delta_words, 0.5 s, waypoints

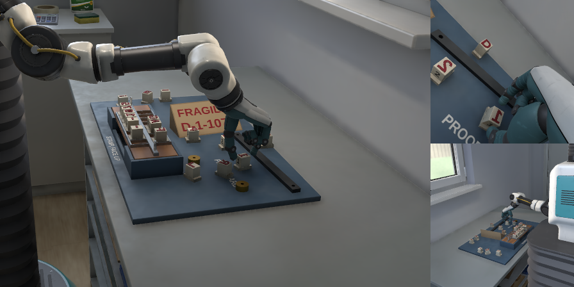R 85 498 1078, 0 100 0, 86 0 52, 20, tips 15 23 124, 16 72 125, 7 43 74, -10 40 66, -21 39 59. Base. Camera 548, 2 41 91, 100 -5 0

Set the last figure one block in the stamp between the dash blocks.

R down 8 ccw 1 close 9t500505500i500492500m500500500r500500500l500500500 B500500500
